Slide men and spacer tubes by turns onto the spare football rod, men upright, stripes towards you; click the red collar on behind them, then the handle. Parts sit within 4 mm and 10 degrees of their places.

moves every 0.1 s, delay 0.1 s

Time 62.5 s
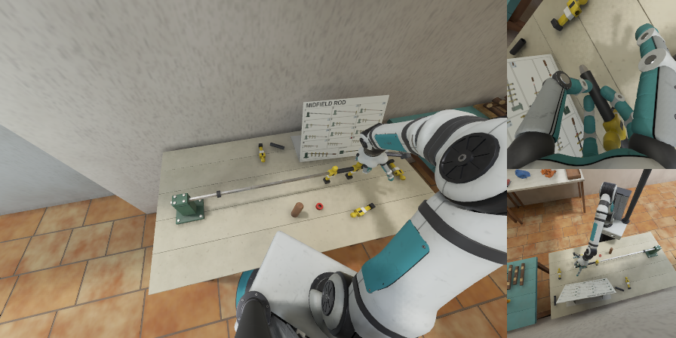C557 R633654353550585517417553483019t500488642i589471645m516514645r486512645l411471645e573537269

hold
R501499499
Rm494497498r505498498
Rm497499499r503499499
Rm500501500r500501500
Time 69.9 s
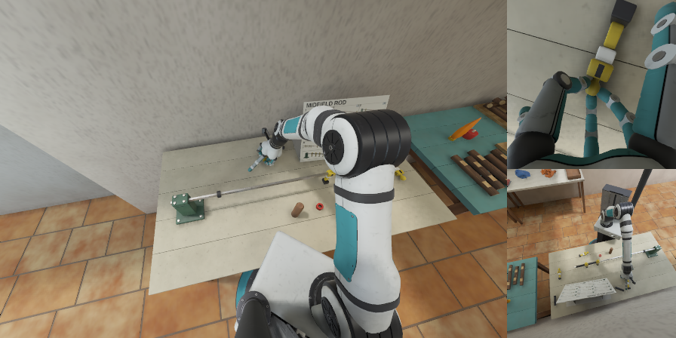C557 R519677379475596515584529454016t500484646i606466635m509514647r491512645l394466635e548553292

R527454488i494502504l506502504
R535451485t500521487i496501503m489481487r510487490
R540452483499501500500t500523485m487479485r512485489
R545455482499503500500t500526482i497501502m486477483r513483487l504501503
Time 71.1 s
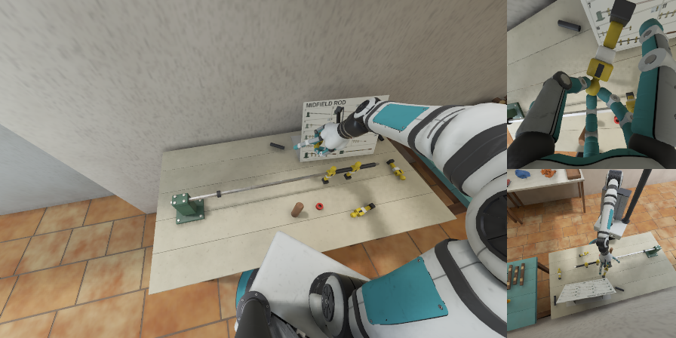C557 R570632361477591536543542420015t500484646i594470643m510514647r492512645l407470644e563530250

R549486486506531513500
R549489486506530514500i498500501l502500501
R549492487506529515500
R549495488506529517500
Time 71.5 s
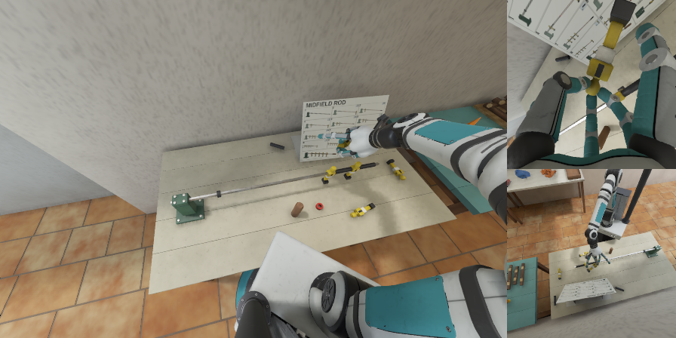C557 R593626355481581555489554417015t500484646i590471645m510514647r492512645l409470645e563528241

R548497489507528518500
R547500490508527519500
R546503491508526520500
R545505493508525521500
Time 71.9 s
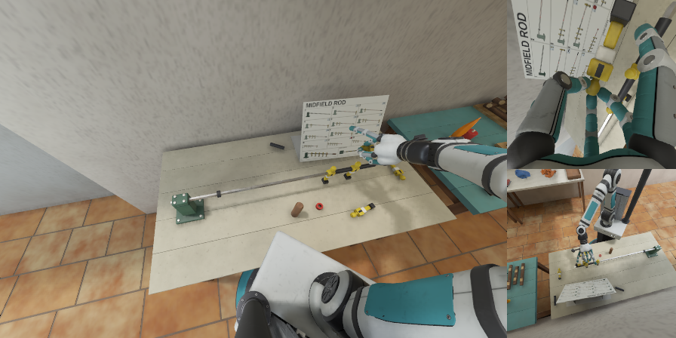C557 R613625352485570570443552436015t500484646i589471645m510514647r492512645l410470645e565529241

R543507494508524522500
R540510495509523523500
R538512496510522524500m486475481r513484487
R536513497510521525500
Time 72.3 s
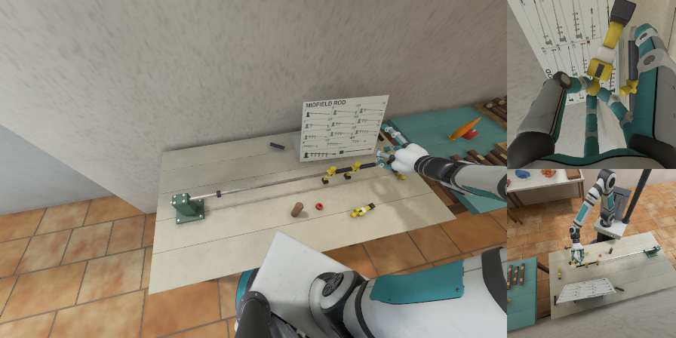C557 R631629350490556582411532468015t500484646i589471645m510514647r492512645l410470645e574530246

R533515498510519526500
R529516499511518527500
R526517501511517527500
R523518502512516528500
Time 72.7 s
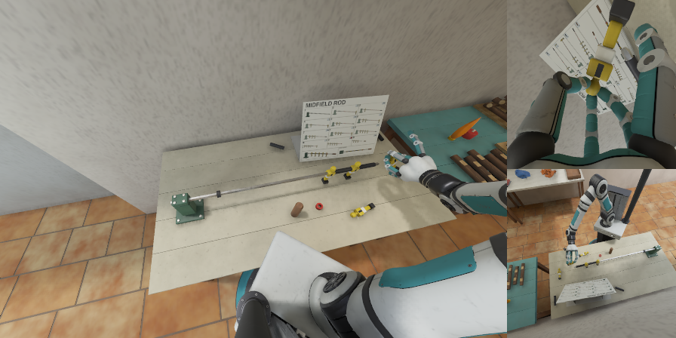C557 R644634350495542591400502494015t500484646i589471645m510514647r492512645l410470645e588535252

R519519503512514528500
R514519505512512526500
R509518507511510524500
R503518509508506518500
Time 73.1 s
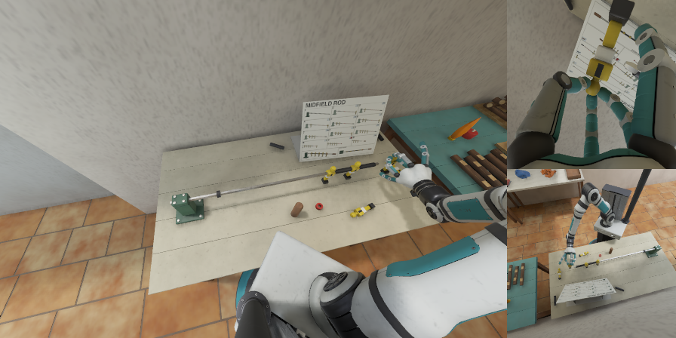C557 R653643352502523597410457511015t500484646i589471645m510514647r492512645l410470645e601544259

R498516510505504511500
R497509506t501524483m486476482r511486489l500501500
R498502501501501501500t501519488i499501500m489480486r508490493l501501500
Rt501519488
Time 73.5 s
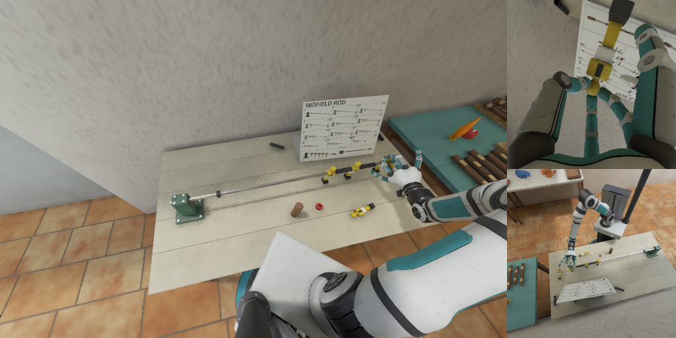C557 R653648356504517598418444513015t500484646i589471645m510514647r492512645l410471645e607550265

Rt501519488i501500500
Rt501519488i501500500
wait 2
R499499500
hold
R499499499
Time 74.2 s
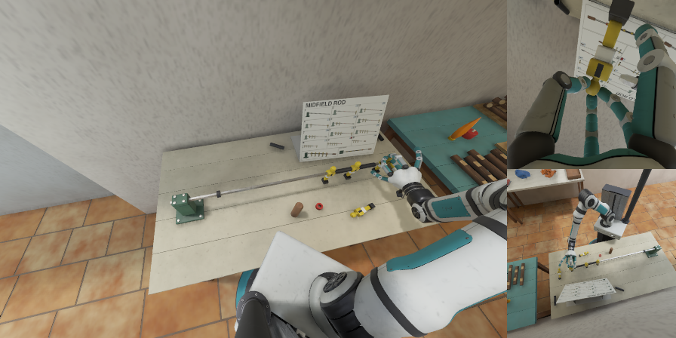C557 R653648356504517599418444513016t500484646i589471645m510514647r492512645l411471645e607550265

hold
hold
R493499497499499501500
R488500495498498502500
R487499495499498502500
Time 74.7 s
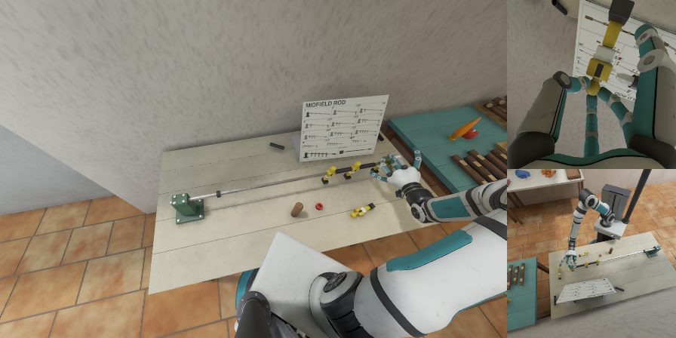C557 R651648355503518598419443513016t500484646i589471645m510514647r492512645l411471645e606550265

R487499496
R481499496
R475499494t501520488r508491494
R474499493
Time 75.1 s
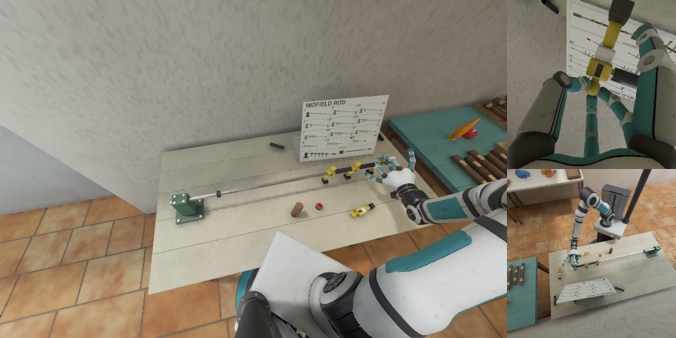C557 R644648354501518598419442512016t500484646i589471645m510514647r492512646l411471645e604548264

R477499494
R486499497
R495499498
hold
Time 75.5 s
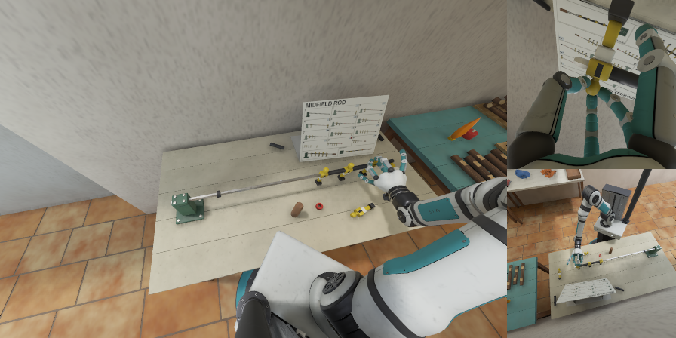C557 R636648352501518598419442512016t500484646i589471645m510513647r492512646l411471645e600545264

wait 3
Rt501510494m494489493r504495497
Rt500499500m500499500r500499500
Rm500501500r500501500
Rr500501500
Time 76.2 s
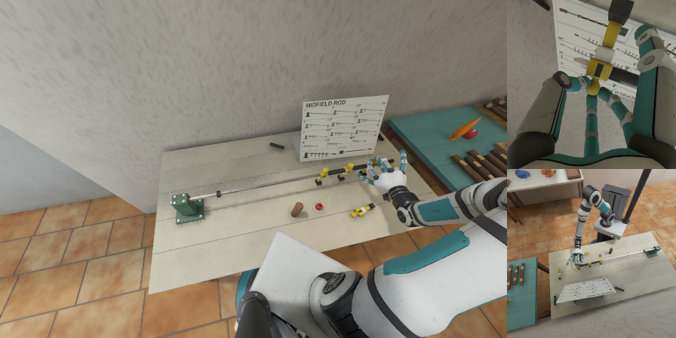C557 R636648352501518598419442512017t500483646i589471645m511514647r491513646l411471645e600545264

Rt500500499m500500499r500501499
Rt500499499m501500499r499501499
Rt500495499i502499499m503503499r497504499l498499499
Rt500490500i512496493m506507499r493509500l488496493
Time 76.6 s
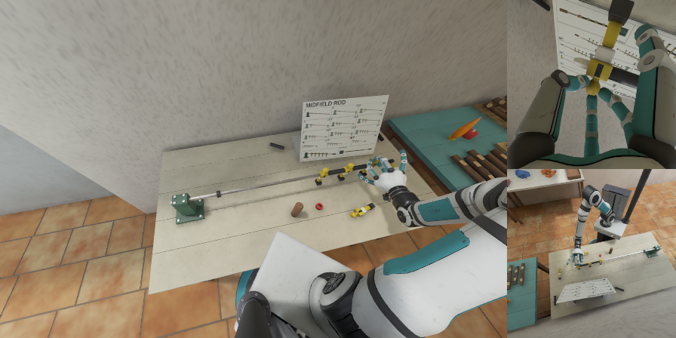C557 R636648352501518598419442512020t500481646i589471645m511516647r491514646l411471645e600545264

Ri513496492m506508500l484495491
Rt500495501i513496492m503505500r495506501l484495490
Ri512496492l488496491
Ri509497493l492497493
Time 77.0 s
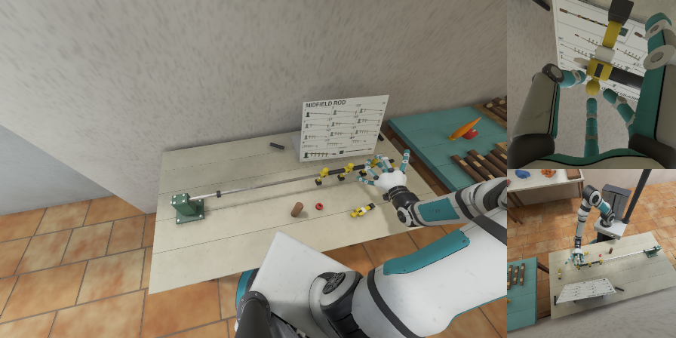C557 R636648352501518598419442512039t500472646i600468639m517522647r485522646l396466637e600545264

R499495494500501500500i508497493l494498495
R497489484500502500500i505498495
R494477478500503498500l498499498
R490465478500502495500l499500499
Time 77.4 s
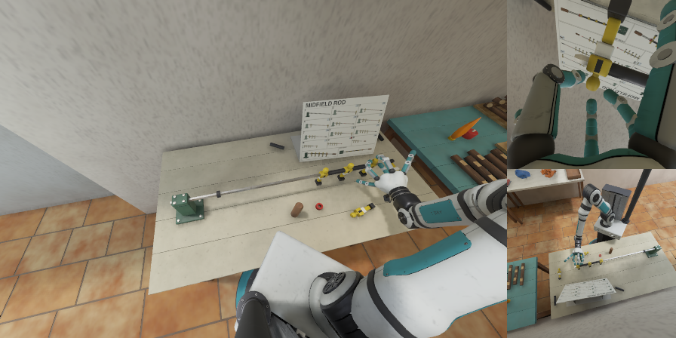C557 R636647350502519598419442513040t500472647i610464632m517523646r484523646l388464630e598543261

R486459486496500491500
R485460496490498487500
R482460507486495482500
R479460516483493478500
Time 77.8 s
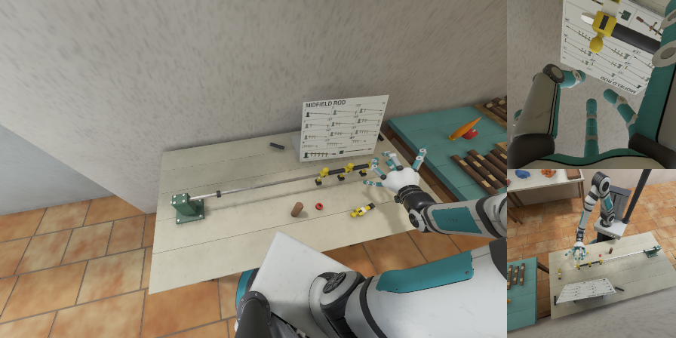C557 R631631343506525597413454517040t500472647i612463629m517523646r484523646l387463629e580532248

R475464527483490477500
R471474539484486477500
R470492547485483481500
R472512549486482485500
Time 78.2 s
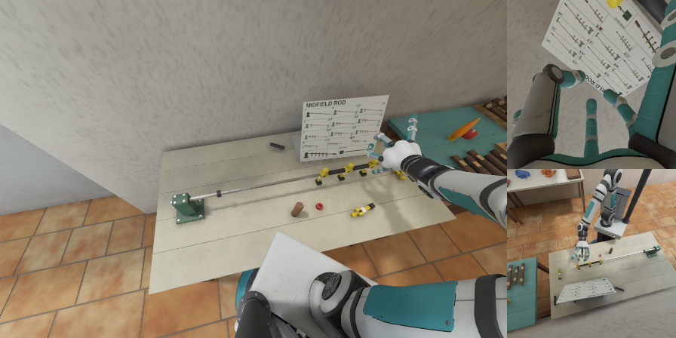C557 R621618355504546589401488510040t500472647i612463629m517523646r484523646l387463629e564528238

R474526544486484487500
R476532537486487486500
R479528529489491487500
R482517520494494490500
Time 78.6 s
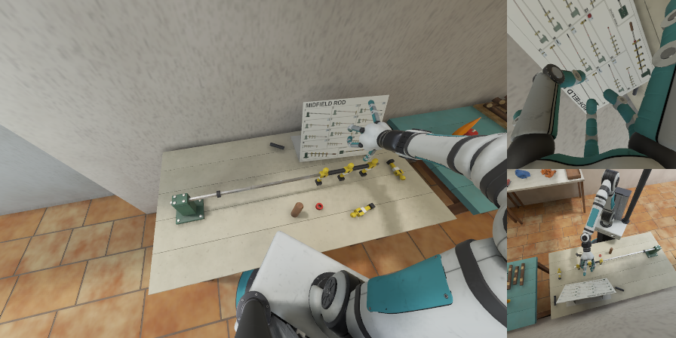C557 R610625371497561579401508490040t500472647i612463629m517523646r484523646l387463629e569531251

R487506511498496494500
R494501503
hold
R501499499
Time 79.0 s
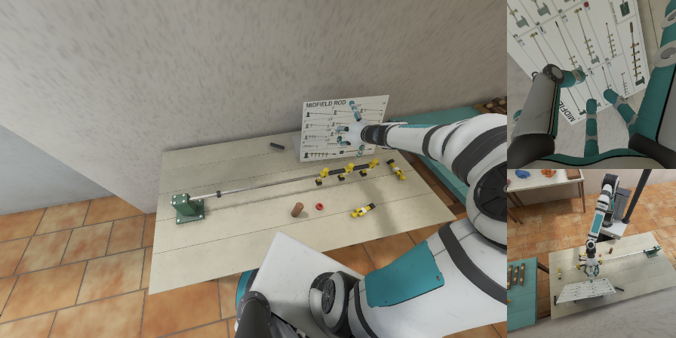C557 R603632379499568573404519480040t500472647i612463629m517523646r484523646l387463629e570532256

hold
Rt500503500i497501503m500500501r500500501l504501504
Rt500514500i477509517m499500504r502499503l523509517
Rt500534495i446521527m498498506r501501507l554522527
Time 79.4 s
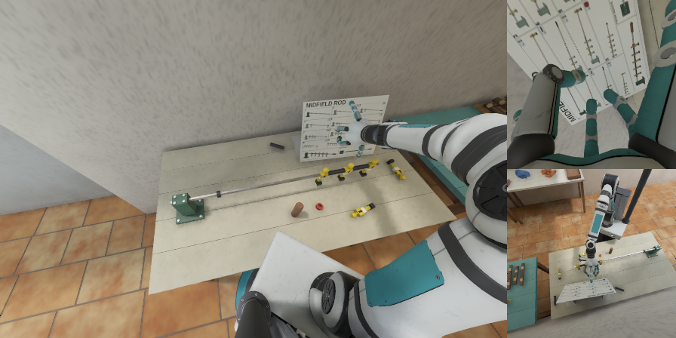C557 R603632380499568573404519480040t500472647i612464629m517523647r484523646l387464629e570532257

Rt500545487i426528524m500502508r502501508l573530524
Rt500537485i432525512m497497504r503499505l567527512
Rt500521489r504497502
Rt500508494i478508498m497496500
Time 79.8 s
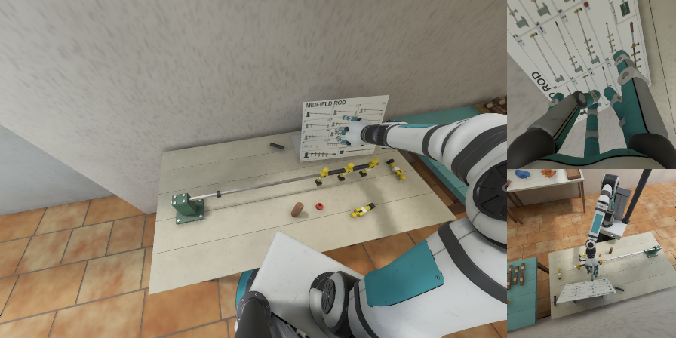C557 R603632380499568573404519480033t500515638i548488658m517525655r484525655l450490658e570532257

Rt500502499i491503498m498497499r503497499l510503498
Rt500495504i487503490m494491490r503495492l511502491
Rt500490507i493499476m497495477r501495475l507498476
Rt500486509i501496460m502501461r498498460l500494459
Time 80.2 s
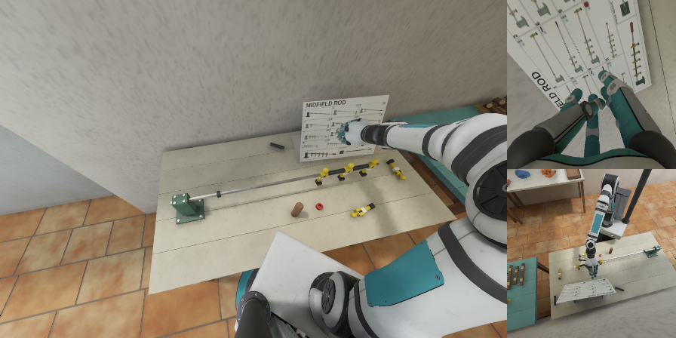C557 R603632380499568573404519480028t500521634i523496654m512518653r489520653l476498654e570532257

Rt500481512i508494465m506509463r495505461l493493464
Rt500482512r497506477
Rt500488507m500504487r498506492
Rt500496502i504499497m502503497r498504497l496498497
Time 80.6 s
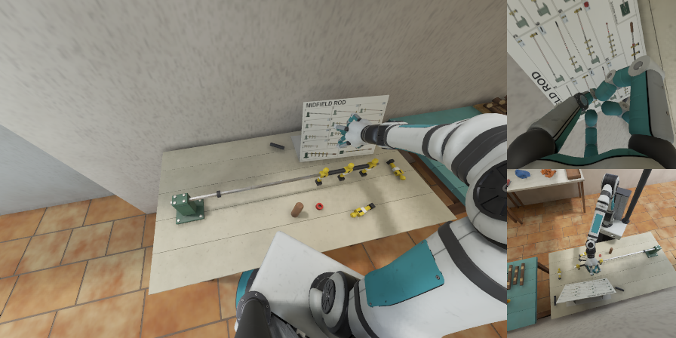C557 R603632380499568573404519480018t500504645i522493613m514519612r486518612l478493613e570532257

Ri502500496m501501499r499502497l498499496
R494501500500499499500
R484506503500497498500
R471510506499496493500
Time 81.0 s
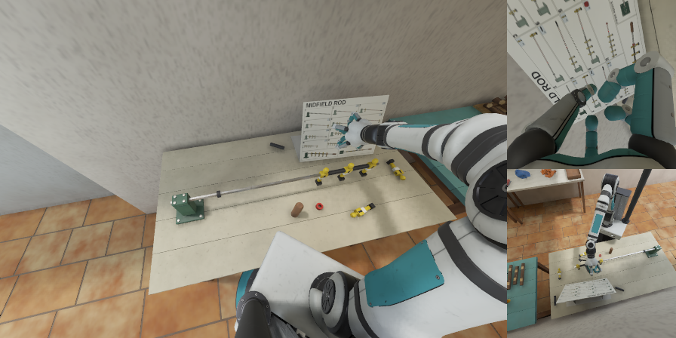C557 R602632380499568573404520480019t500500647i525492609m516521608r484522609l474492609e569532257

R458513507499494485500
R456511506499494483500
R468507503499496487500
R480504501499497491500
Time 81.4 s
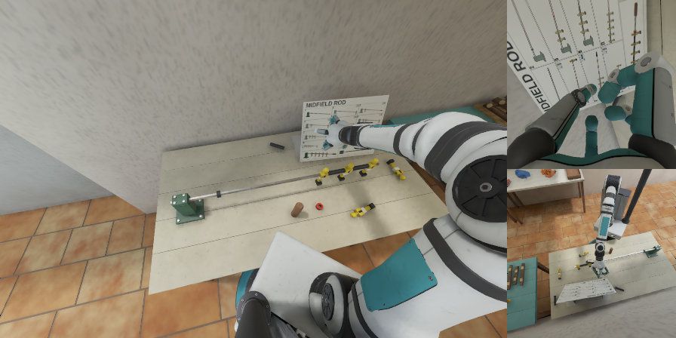C557 R589637383503569572409533473020t500500647i525492608m516522608r484522609l474492608e565532259

R483503501499497493500
R482504502499497493500
R482504502498497493500
R482503502498497492500
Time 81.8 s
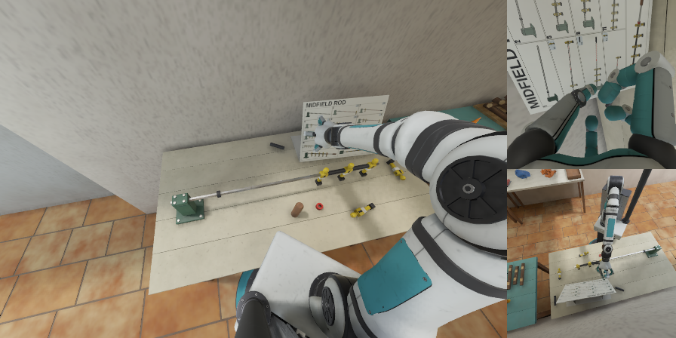C557 R580639384510569571416544468020t500500647i525492608m516522608r484522609l474492608e562533260

R471507506496495488500
R454514512493492482500
R446521519491490480500
R447524524490490481500
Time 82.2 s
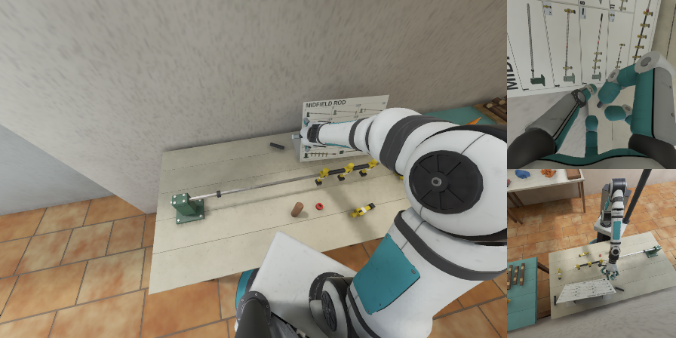C557 R569643387516571569426555461020t500500647i525492608m516522608r484522609l474492608e557535266

R455527529489490484500
R462529532489491487500
R472529530489492491500
R479528527490493494500
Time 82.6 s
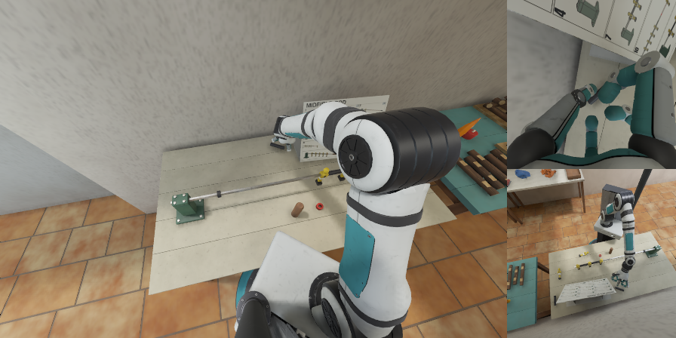C557 R548654398526575560449564442020t500500647i525492608m516522608r484522609l474492608e547545284

R488524521493495496500
R493521514496497498500
R497512506
R499504501500499500500
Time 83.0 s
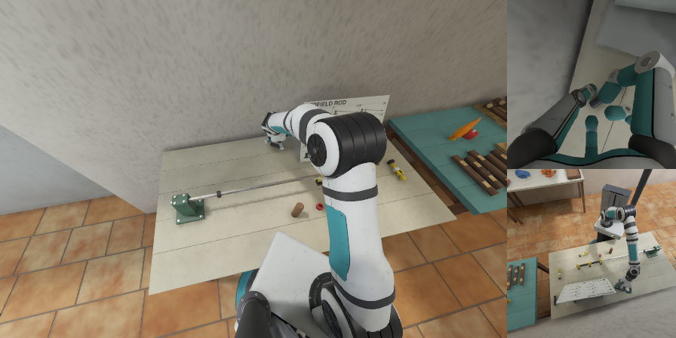C557 R540667409529581551460559430020t500500647i525492608m516522608r484522609l474492608e543557296

hold
hold
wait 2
R501498499
R502498498
